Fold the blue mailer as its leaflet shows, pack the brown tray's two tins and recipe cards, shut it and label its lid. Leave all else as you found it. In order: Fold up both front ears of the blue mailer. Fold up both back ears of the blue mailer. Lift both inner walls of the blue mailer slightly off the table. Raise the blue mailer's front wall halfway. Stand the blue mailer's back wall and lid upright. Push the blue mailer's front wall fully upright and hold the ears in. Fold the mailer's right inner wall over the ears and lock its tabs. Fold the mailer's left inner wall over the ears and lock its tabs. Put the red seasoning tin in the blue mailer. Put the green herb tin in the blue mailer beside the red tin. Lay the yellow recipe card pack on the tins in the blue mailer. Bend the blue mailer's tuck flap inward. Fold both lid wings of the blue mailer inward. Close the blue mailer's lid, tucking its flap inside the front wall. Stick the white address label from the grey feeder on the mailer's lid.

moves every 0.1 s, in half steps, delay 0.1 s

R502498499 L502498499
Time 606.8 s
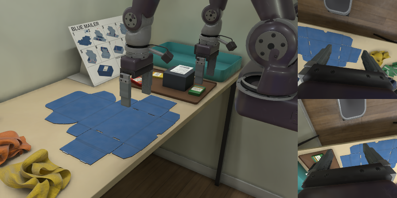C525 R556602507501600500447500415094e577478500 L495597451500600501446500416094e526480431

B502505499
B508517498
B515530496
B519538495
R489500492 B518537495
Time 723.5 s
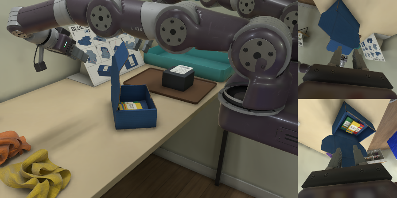C525 R495589546466580451580498441037e559528524 L450577487550558564420503560036e482531420

hold
hold
hold
hold
hold
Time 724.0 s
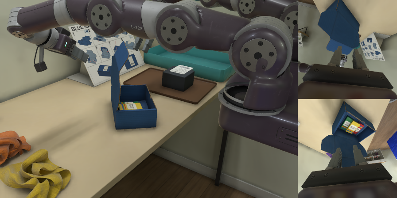C525 R495589546466580451580498441037e559529524 L450577487550558565420503559036e482530420

L506496494
hold
hold
hold
L524500490501494502500
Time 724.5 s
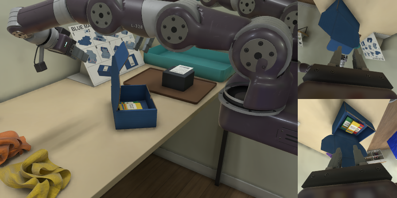C525 R495589546466580451580498441037e559529524 L450577486550557565419503559036e482529419

L549500481499490503500
L563498473498488504500
L563500473498486504497
L580504467498480504500
L600508460495476503500
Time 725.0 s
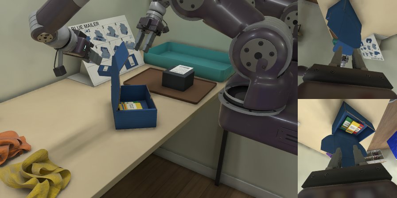C525 R496589546466580450581498441037e559529524 L463578482540558571413501549033e489506416

L611514468493474504500
L613522480493474504500
L611536500490472503500
L608546518489470502500
L604552527488470500500
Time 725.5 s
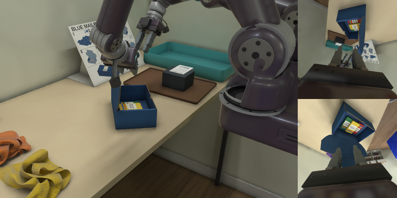C525 R496589546466580450581498441037e559529524 L488583477520563575404499526033e506487415

L601554529488470500500
L583556539487472501500
L561558552488474503500
L531560572488478500500
L506564589488480500500
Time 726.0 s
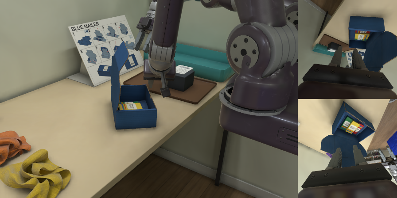C525 R496589546466580451581498441037e559529524 L512601489498572569400500497033e523491430

L490564598488482500500
L489566599488482500500
L490566582493486500500
L493564560
L493540532
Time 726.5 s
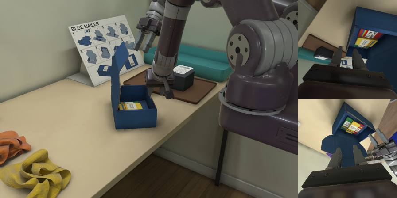C525 R495589547466580451580498441037e559529524 L511620513490579560401501483033e528509448

L494512510
hold
hold
hold
L500498500
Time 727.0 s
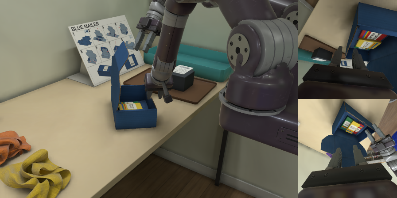C525 R496589546466580451580498441037e559529524 L511623516490579561401500483033e528516451

L498498501
L497498499
hold
hold
L501498497
hold
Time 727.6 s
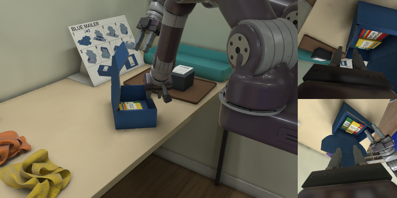C525 R495589546466580451580498441037e559529524 L510623516490579561401500483033e528516451

L501506497500500500497
L500526496500498500497
L497542495
L496548493
L496540493501500502470
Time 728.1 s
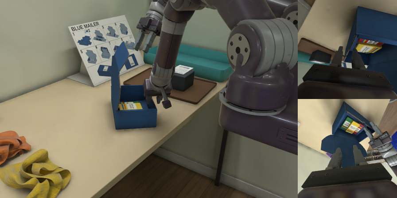C525 R496589546466580451580498441037e559529524 L510630516489579561402500482030e527521452

L499520494
hold
hold
hold
hold
hold
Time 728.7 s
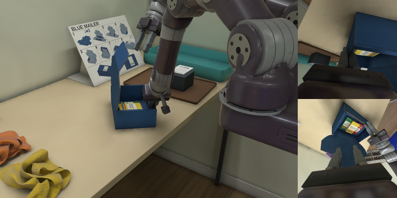C525 R496589546466580451580498441037e559529524 L509633516489578561402500482007e526525453

hold
L502504492
L501504486497506499500
L498504476497512499500
L492504463500518500500
L487504454500526500500
L485504446499532498500
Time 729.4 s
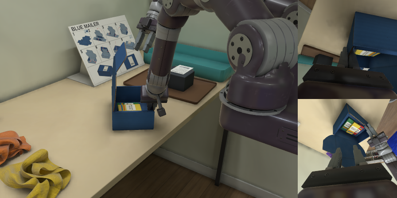C525 R496589546466580450580498441037e559529524 L508633511495578562400499493007e523524451

L485504442499534498500
L483504438499536498500
L481504439499538498500
L477504441497538499500
L476504442500536500500
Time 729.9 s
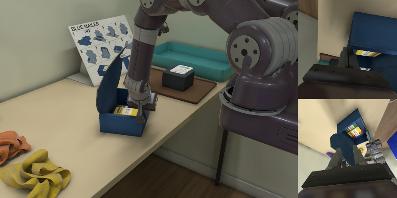C525 R496589546466580451580498441037e559529524 L503633498513579561402499522007e509523444

L475504445500536500500
L475504450499534498500
L475504454499530498500
L480504461498526501500
L486504471498518501500
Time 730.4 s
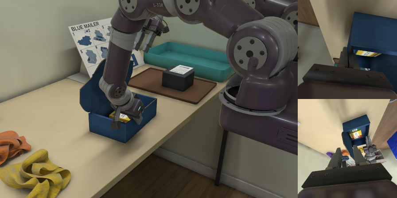C525 R496589546466580451580498441037e559529524 L496633484533579553415500553007e498524436

L493504481500512500500
hold
L499504494500502500519
L500504496
hold
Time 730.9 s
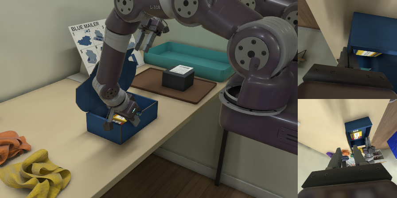C525 R496589546466580451580498441037e559529524 L494634481536579550419499559020e495525434

hold
L502482499500500500505
L503452498
L494426490502500499503
L475414473506500494500
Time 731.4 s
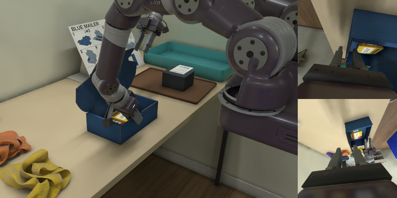C525 R495589546466580450581498441037e559529524 L494628481536579550419499559034e495521433

L459410454511500491500
L449410444515500489500
L444410444514502487504
L442410453514502487500
L440408468513500490500
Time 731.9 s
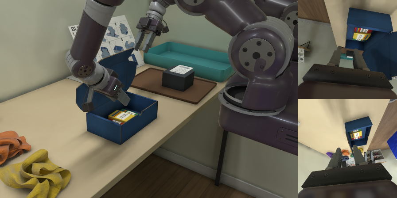C525 R495589546466580451580498441037e559529524 L481604469542570558419499559038e491507419

L436404486513500490500
L437410502514502492500
L444424514519502501500
L456446524525500515500
L474472534533500532500
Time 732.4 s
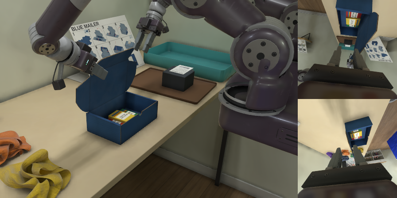C525 R495589546466580451580498441037e559529524 L465582469544560567420493559038e488502411

L485488541538502545500
L489492544540502548500
L491494536534500543500
L494498517519498524500
hold
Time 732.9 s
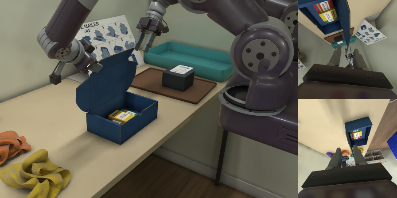C525 R495589546466580451580498441037e559529524 L461579479526550583430450552038e490501412

L501498497
hold
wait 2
L504498500
hold
L503498498
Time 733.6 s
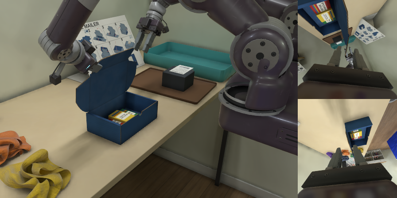C525 R495589546466580451580498441037e559529524 L460579479524548584432447550038e491501412

hold
hold
L507512517501494502497
L512526532502490503490
L514528540502492503500
L512524537501496502472
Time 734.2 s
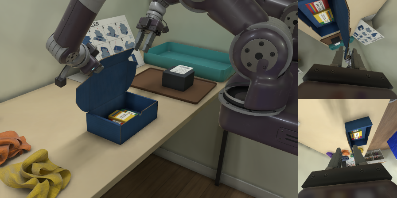C525 R495589546466580451580498441037e559529524 L462583484519548586430445546028e491502414

L509512523
L506506506
hold
hold
hold
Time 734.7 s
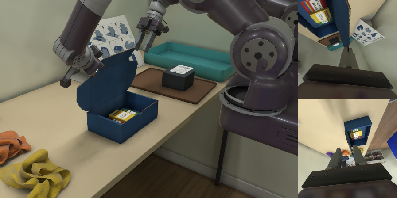C525 R496589546466580451580498441037e559529524 L463584488518547586430444545002e492504417

L504508500501500502500
L510512497511500519500
L517516493523502535500
L518518492528502544500
L519518493529502546500
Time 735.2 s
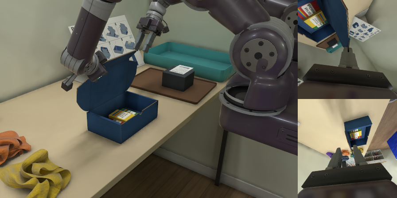C525 R496589546466580451580498441037e559529524 L464586487509538592442427536002e492505416

L518520494529502546500
L516520495530502547500
L515520494530500547500
L513518495530500547500
L510518497530500547500
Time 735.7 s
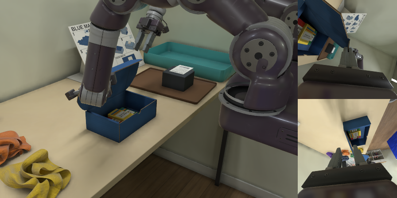C525 R495589546466580451580498441037e559529524 L468590485498511599482402511002e490517416

L503516498531500549500
Re500504500 L502516496531498549500e488582507
L501514497534498550500
L499514498534500550500
L500512500534498550500
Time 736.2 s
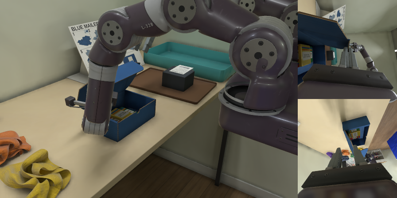C525 R495589546466580451580498441037e559529524 L468595485500482598526405482002e488538417

L500512500534498550500
L499512498529498546500
L501508497519498528500
L501500497505498509500
L502490499488500484500
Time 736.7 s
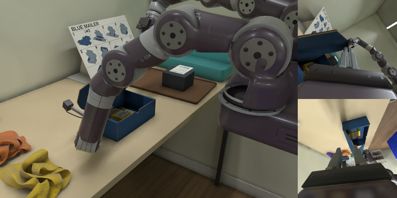C525 R495589546466580451580498441037e559529524 L468598485510461592556426462002e490559417

L502486499476500463500
L502484499470500457500
L502484499469500455500
L500484500471502454500
L498484501470502453500
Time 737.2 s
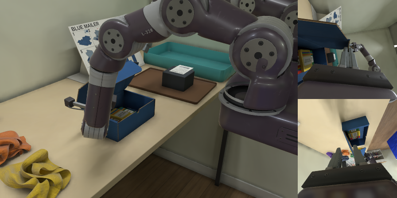C525 R495589546466580451581498441037e559529524 L468594485498482598525405483002e488542417

L497484502471502454500
L497484502469502455500
L497484502469500455500
L496486500472500456517
L496490500478500466500
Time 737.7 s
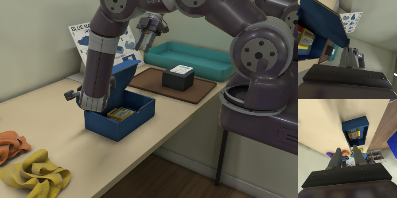C525 R495589546466580451581498441037e559529524 L466590486497511599483402511002e489521417

L496490500486500480525
L497490502490500487500
L499492494493500488504
L500484461495500491500
L498476429493500492500
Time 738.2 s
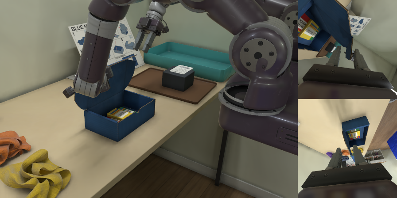C525 R495589546466580451580498441037e559529524 L465588485501523597465409522041e491513416

L487482431484498484500
L476494451473496474500
L466504474465492467500
L462508487458490464497
L460508491454490462500
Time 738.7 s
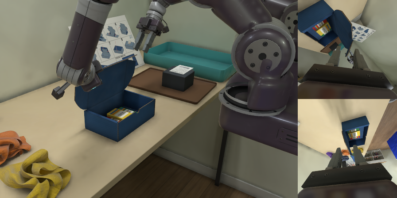C525 R495589546466580451580498441037e559529524 L459587472504543590446425538041e491503407

L461508488454488462500
L461508485454488462500
L462506487454488462500
L464506486454488462500
L467504487458488464500
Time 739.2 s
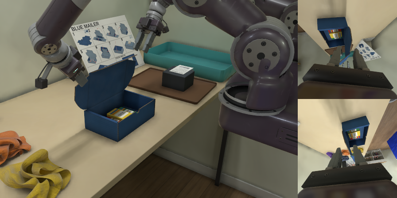C525 R495589546466580451580498441037e559529524 L449589469518573566422470554038e489502411

L481502491473492478500
hold
L505500497499500498500
hold
hold
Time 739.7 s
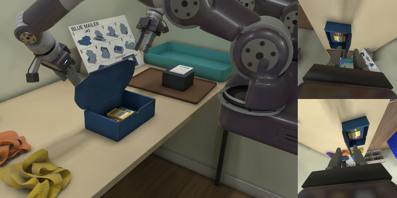C525 R495589546466580451580498441037e559528524 L445590468526579555417490554038e485508413

R493514488506494510500e499500494 L504512519502500503500e499506503
R483530480513490518497e495486487 L509524539503500505497e499518522
R480534474513488518500e494484485 L512530544503500505500e500526528
R480534474511490515493e490496487 L513532541e501528525
R481538476508496509500 L514536536502500503493e501530525
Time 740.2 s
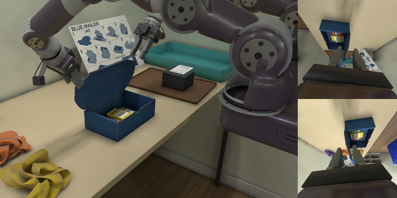C525 R492595542460579453584511447027e559526522 L447595475524579556417487554035e485511417

R482536478 L513536530e499532519
R490520483 L509522516e500524512
R498506492500500500500
L503496498
R503496498500500500472 L503496498500500500472
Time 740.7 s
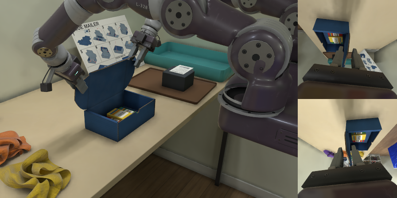C525 R488602538459579455584514448028e557528520 L448601481523579556417486554028e486516421

hold
hold
hold
hold
hold
R503500498500502500500 L502498499500496500500
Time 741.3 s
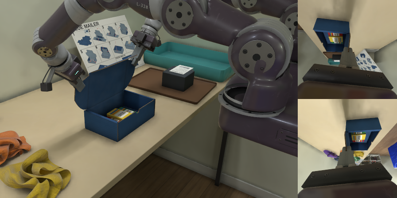C525 R488602538459579455584514448002e557528520 L449601481523579556417486554002e486516421

R506500494498516501500 L506498499502484499500
R509500492497530502500 L510500497502474496500
R511502491494536501500 L514500496502468496500
R510502489493538500500 L514500496501466495500
R510502489495538499500 L515500498501466495500
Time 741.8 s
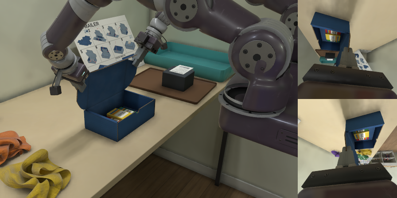C525 R489602537450578461573514433002e559520518 L450601480515578561409486539002e488511420

R510502489496536500500 L513500499501464495500
R507500489496536500500 L516500500501464495500
R506500487496536500500 L518500499502462496500
R508500486496536500500 L519500501502462496500
R507500484496536500500 L519500501502464496500
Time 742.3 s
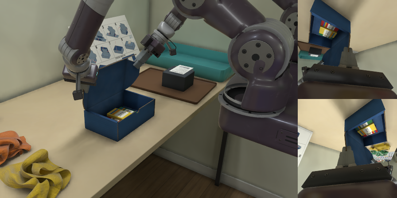C525 R491602535438575478545511411002e562510513 L452602480496575566401489506002e492503420

R506500483497536502500 L519500501502464496500
R506500483497536502500 L520500502503464498500
R505502481498536504500 L521500504504464500500
R505502481496536505500 L521500504506464499500
R504502479496534505500 L521502504506464499500
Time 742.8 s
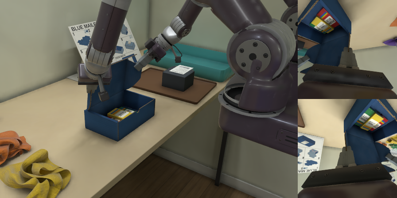C525 R493603531431572501507508401002e564505505 L457602480472573563406492468002e499499423

R502502480497534506500 L521502504507464500500
R501502478498534508500 L520502507508464502500
R501502478498534508500 L519502509510466501500
R500502477498534508500 L519502509510466501500
R500502477497534511500 L518502508510466501500
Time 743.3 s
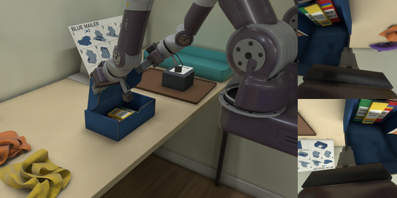C525 R494604527431568525471506404002e567508493 L461603481450568554423495436002e508500429

R498502476497532511500 L518502508511468503500
R496502477495530512500 L517502509511468503500
R494502478495532512500 L516502512511466503500
R495504480496530514500 L516504512514468504500
R501510478502522520500 L520510507515476510500
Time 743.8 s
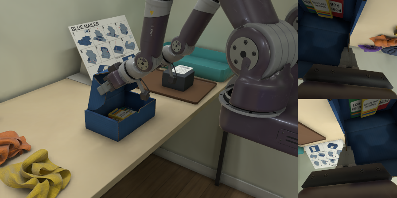C525 R494605523436562545443500418002e566511482 L464605482434563542447500415002e517503438

R508516479510512524500 L522514499517488518500
R515520482517502525500 L524520493517500525500
R517524485521492525500 L522522490515508530500
R518526487524488525500 L519526489513512534500
R519528489527486526500 L517528490514514536500
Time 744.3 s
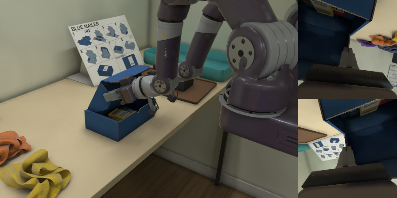C525 R498610519428539557436494423002e564522478 L470610480420540544454506411002e521516445

R517530490529486525500 L517530490514512536500
R515526489526488524500 L517526490512510532500
R510516489516492516500e465548516 L513516495506508522500e515562478
Re468512512
L505498501499502503500
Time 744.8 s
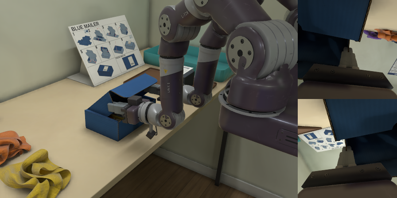C525 R502617518418513556443498418002e562542481 L472616477417514553447502416002e522539445

hold
hold
hold
L503496501499502503521
L510494494
L536490470
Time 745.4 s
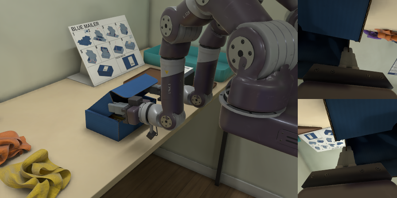C525 R502617518419514556443498418002e561542481 L473616477417514553447502416002e522540443

L555484443500502500500
L528480421
L482478413501502497509
L446482439497514483500
L431484473492530467509
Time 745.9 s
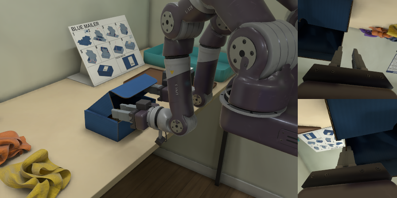C525 R502617518418514555444499417002e561542481 L478612461418516555445501417032e520536438

L428482496488540456500
L429482505486546453510
L434482511485548451500
L441482518482548450515
L457488549481546451500
